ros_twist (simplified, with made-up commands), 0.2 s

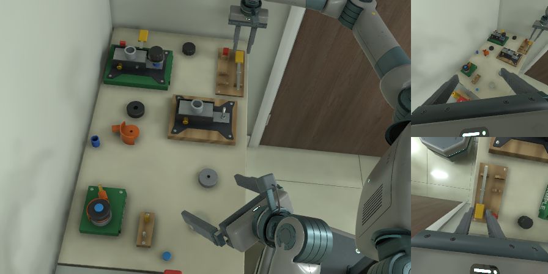R 601 -529 840, -2 7 -100, 97 26 0, 38. L 493 235 1193, 62 -39 -68, -54 -84 0, 128. Base. Camera 451 649 2049, 11 -54 -84, -94 -32 8

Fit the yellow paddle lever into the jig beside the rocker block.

right_twist: {linear: {x: 0.001, y: 0.003, z: -0.030}, angular: {x: 0.00, y: 0.00, z: 0.00}}
right_gripper: {position: 0.038}
left_twist: {linear: {x: 0.000, y: 0.000, z: 0.000}, angular: {x: 0.00, y: 0.00, z: 0.00}}
left_gripper: {position: 0.128}
cmd_vel: {linear: {x: 0.000, y: 0.000}, angular: {z: 0.00}}
